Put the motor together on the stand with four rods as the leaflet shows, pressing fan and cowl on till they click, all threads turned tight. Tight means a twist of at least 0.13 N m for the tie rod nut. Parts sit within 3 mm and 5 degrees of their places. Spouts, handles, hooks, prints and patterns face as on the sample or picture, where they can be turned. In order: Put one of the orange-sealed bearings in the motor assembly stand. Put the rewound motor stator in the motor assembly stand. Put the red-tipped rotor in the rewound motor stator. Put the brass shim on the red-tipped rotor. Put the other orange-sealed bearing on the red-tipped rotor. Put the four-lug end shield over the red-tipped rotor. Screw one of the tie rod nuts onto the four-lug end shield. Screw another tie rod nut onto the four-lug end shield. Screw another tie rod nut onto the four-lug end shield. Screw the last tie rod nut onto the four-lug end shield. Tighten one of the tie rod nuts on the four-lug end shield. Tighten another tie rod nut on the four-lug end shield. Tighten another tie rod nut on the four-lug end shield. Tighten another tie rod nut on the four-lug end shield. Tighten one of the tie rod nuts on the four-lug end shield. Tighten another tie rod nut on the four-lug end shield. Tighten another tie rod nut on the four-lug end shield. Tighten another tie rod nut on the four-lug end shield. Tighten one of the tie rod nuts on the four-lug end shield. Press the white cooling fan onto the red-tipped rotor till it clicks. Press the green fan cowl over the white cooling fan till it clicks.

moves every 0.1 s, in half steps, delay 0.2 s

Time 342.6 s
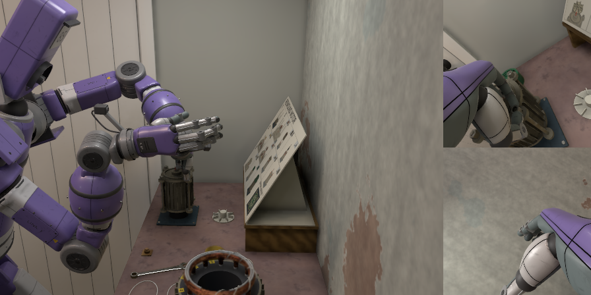C522 R485572464579482559559490420096t515488623i521606624m504606625r487607622e414655471 L469654568500600506496506400001t517466606i518444608m507456563r490457555e426576590

L501502501499610501500e442518599
L501502501499610501500e432532603
L503502500500610500500e421536603
L503500500500610500500
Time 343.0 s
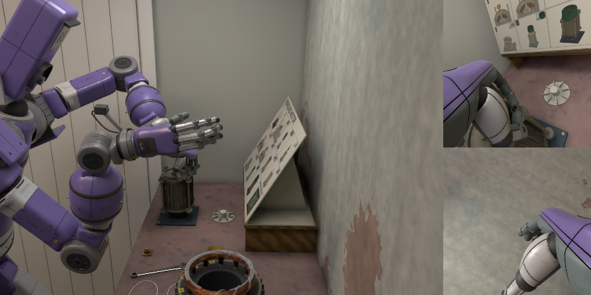C522 R485572464579483559559490420096t515488623i521606624m504606625r487607622e414655471 L469654569503600505426506433001t518466606i518444608m507456563r490457555e416575606

L503500500500606500500e422532572
L501502499500602500500
L500502500499584499500
L500500500497568500500
